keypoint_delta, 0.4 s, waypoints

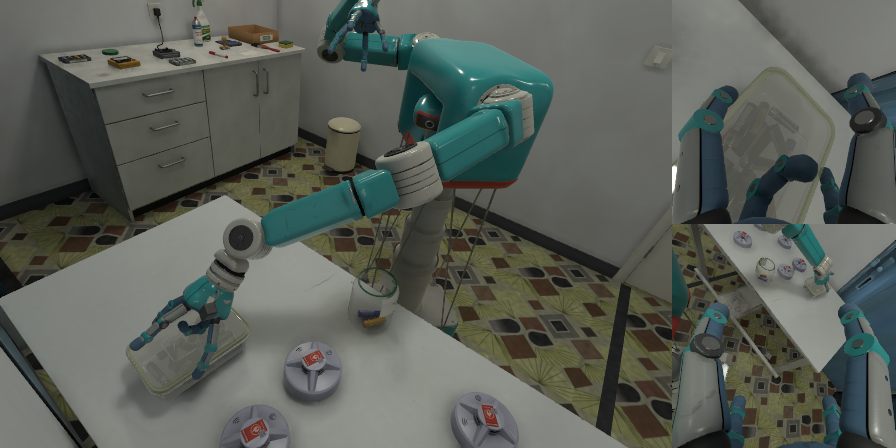R 77 202 1012, -13 64 -75, -92 21 33, 126, tips 0 -73 123, 72 0 123, 0 72 123, -72 0 123. L -209 556 360, -49 70 -52, -48 -71 -52, 48, tips 0 80 120, 64 0 125, 0 18 78, -65 0 125. Camera 615, 6 61 79, 99 -10 0

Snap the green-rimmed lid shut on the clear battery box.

R499500499500501500500501500 L502515501496492495499500498t500500500i492500502m500496504r509500502
